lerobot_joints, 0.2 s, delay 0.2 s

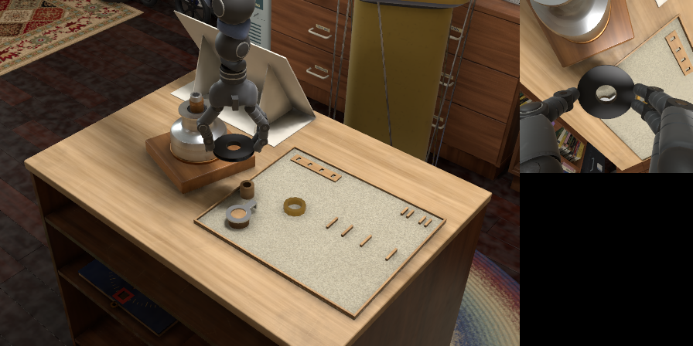R joints 101 48 -117 101 -71 3 32, 762 -358 172, 1 -1 -100, -33 94 -1, 90, tips 0 -58 177, 15 55 178, -15 56 178. Torso joints 830. Base. Camera 2101 -9 1175, -77 -16 -62, -21 98 0
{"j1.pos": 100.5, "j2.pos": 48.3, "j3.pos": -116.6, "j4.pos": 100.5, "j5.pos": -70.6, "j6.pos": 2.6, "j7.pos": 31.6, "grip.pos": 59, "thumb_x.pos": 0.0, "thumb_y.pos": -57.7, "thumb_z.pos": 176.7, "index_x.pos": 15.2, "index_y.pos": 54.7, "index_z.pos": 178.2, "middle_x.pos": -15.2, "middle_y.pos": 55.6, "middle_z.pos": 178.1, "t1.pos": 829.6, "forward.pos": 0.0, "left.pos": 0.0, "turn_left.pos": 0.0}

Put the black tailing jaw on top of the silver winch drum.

{"j1.pos": 106.2, "j2.pos": 57.0, "j3.pos": -117.2, "j4.pos": 108.1, "j5.pos": -75.0, "j6.pos": 3.7, "j7.pos": 30.0, "grip.pos": 50, "thumb_x.pos": 0.0, "thumb_y.pos": -37.9, "thumb_z.pos": 174.8, "index_x.pos": 15.2, "index_y.pos": 37.5, "index_z.pos": 177.0, "middle_x.pos": -15.2, "middle_y.pos": 37.2, "middle_z.pos": 176.9, "t1.pos": 831.4, "forward.pos": 0.0, "left.pos": 0.0, "turn_left.pos": 0.0}
